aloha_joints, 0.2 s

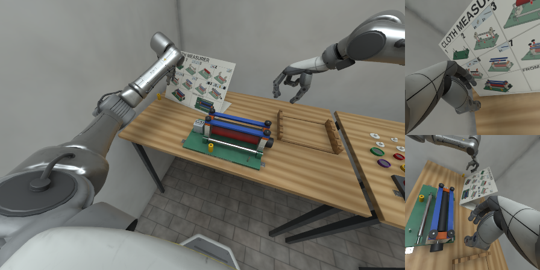R joints 97 62 -79 106 104 -51 5, 659 -96 260, 0 1 -100, 49 87 1, 40, tips 14 23 134, 26 78 135, 7 79 135, -11 43 71. L joints 56 47 -26 72 32 -86 28, 797 481 161, -7 21 -98, -96 -27 1, 39, tips 14 -23 135, 26 -79 136, 7 -79 135, -10 -43 71. Torso joints 693. Base. Camera 131 28 541, 63 24 -73, 35 -94 0
[0.976, 0.819, -0.457, 1.265, 0.550, -1.504, 0.487, 0.38, 0.014, -0.023, 0.135, 0.026, -0.079, 0.136, 0.007, -0.079, 0.135, -0.010, -0.043, 0.071, 1.691, 1.077, -1.385, 1.856, 1.813, -0.882, 0.082, 0.38, 0.014, 0.023, 0.134, 0.026, 0.078, 0.135, 0.007, 0.079, 0.135, -0.011, 0.043, 0.071, 0.693, 0.000, 0.000, 0.000]

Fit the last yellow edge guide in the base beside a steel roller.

[0.967, 0.832, -0.473, 1.148, 0.528, -1.409, 0.445, 0.38, 0.014, -0.023, 0.135, 0.026, -0.078, 0.136, 0.007, -0.079, 0.135, -0.010, -0.043, 0.071, 1.695, 1.075, -1.388, 1.856, 1.808, -0.888, 0.086, 0.39, 0.013, 0.023, 0.134, 0.026, 0.078, 0.135, 0.007, 0.079, 0.135, -0.011, 0.043, 0.072, 0.693, 0.000, 0.000, 0.000]
